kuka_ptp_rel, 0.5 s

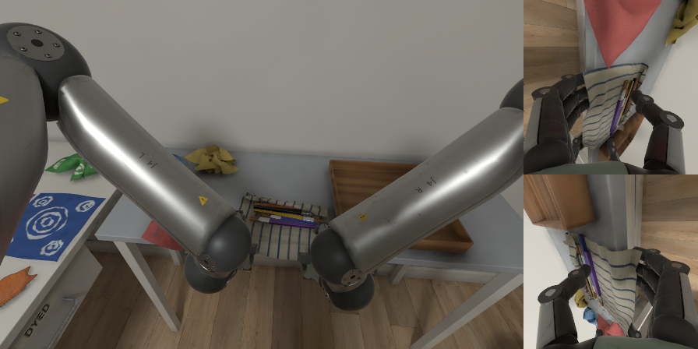R joints 110 11 -131 132 -69 -51 34, 502 -93 8, 72 5 -69, -70 6 -71, 59, tips 0 -39 145, 23 38 147, 0 38 146, -23 38 146. L joints 114 11 -129 135 -70 -48 35, 500 88 31, 72 -6 -69, 70 5 72, 59, tips 0 39 145, 23 -38 147, 0 -38 147, -23 -38 147. Torso joints 614. Base. Camera 139 7 549, 75 7 -65, 9 -100 0

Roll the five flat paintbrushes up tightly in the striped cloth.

R: PTP_REL {A1 2.62, A2 0.39, A3 1.84, A4 2.24, A5 -1.98, A6 2.62, A7 1.93}
R: GRIP(58.9)
L: PTP_REL {A1 -0.01, A2 0.03, A3 0.00, A4 -0.01, A5 0.04, A6 -0.01, A7 -0.06}
L: GRIP(59.6)
